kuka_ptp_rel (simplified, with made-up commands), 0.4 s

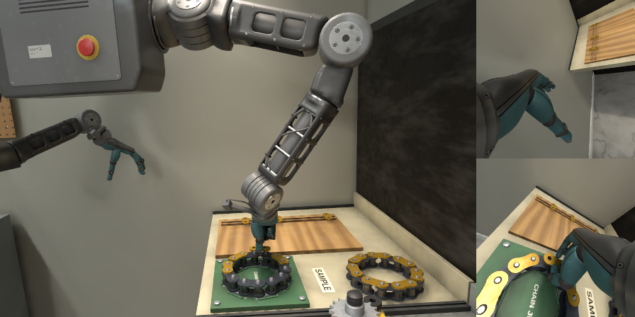R joints -37 79 -57 116 -61 -50 135, 96 -369 52, 0 4 -100, 100 -5 0, 8, tips 18 31 107, 18 63 108, 6 45 63, -10 43 56. L joints -17 21 -17 130 27 -71 -17, 352 121 209, -1 -1 -100, -71 71 0, 96, tips 15 12 123, 21 -106 124, 4 -106 125, -13 -107 122. Torso joints 608. Base. Camera -713 -439 456, 97 14 -18, 14 -99 -5

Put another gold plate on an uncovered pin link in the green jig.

R: PTP_REL {A1 -0.03, A2 0.19, A3 -0.21, A4 -1.48, A5 -4.39, A6 1.79, A7 2.56}
R: GRIP(0.0)
